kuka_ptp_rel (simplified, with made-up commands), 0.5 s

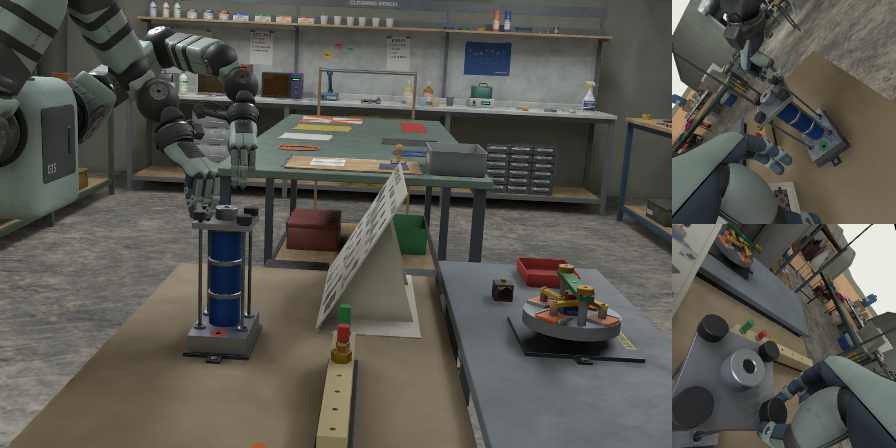R joints 156 -5 54 128 59 -19 61, 398 -83 236, 1 -2 -100, 79 -61 2, 11, tips 11 22 104, 13 54 105, 6 38 53, -9 37 47. L joints 145 57 46 120 39 -32 -89, 412 173 251, 0 0 -100, -26 97 0, 52, tips 12 -7 105, 20 -71 105, 5 -71 105, -9 -34 55. Torso joints 709. Base. Camera 677 -1355 502, -4 98 -21, 100 5 4

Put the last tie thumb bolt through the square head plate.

R: PTP_REL {A1 1.10, A2 11.25, A3 -0.56, A4 8.46, A5 -5.94, A6 14.67, A7 -20.26}
R: GRIP(11.7)
R: SET_thumb({thumb_x -2.8, thumb_y -17.7, thumb_z 4.8})
R: SET_index({index_x -2.8, index_y 16.2, index_z 4.2})
L: PTP_REL {A1 0.16, A2 0.06, A3 0.06, A4 0.20, A5 0.07, A6 0.04, A7 0.14}
L: GRIP(52.0)
